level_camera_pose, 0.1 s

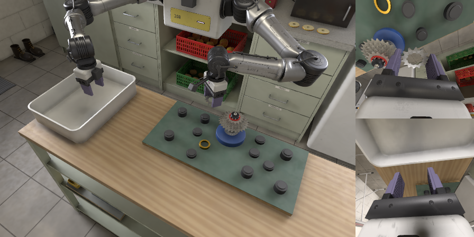R -330 622 769, 0 100 0, 45 0 89, 55. L 138 651 736, 0 100 -1, -35 0 94, 58. Base. Camera 813, 0 72 69, 100 0 0
R417656442500600500545500589055 L535663434500600499465500594058 B500500500

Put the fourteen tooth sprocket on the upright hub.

R418655442 L543657427500600500455500589047
